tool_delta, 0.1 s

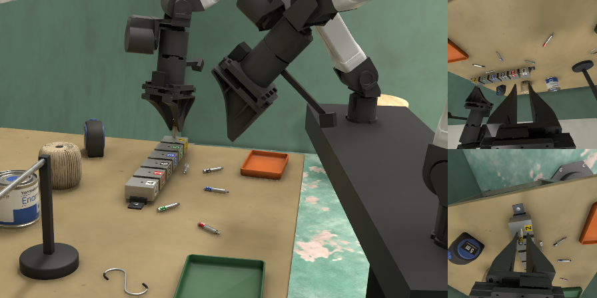R -82 400 1319, -7 99 -15, 90 0 -43, 18. L 35 318 1025, -60 77 21, -33 0 -94, 23. Camera 461, 1 32 95, 100 -4 0

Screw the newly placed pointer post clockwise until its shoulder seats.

R502500500491500451500 L500500500500500500500
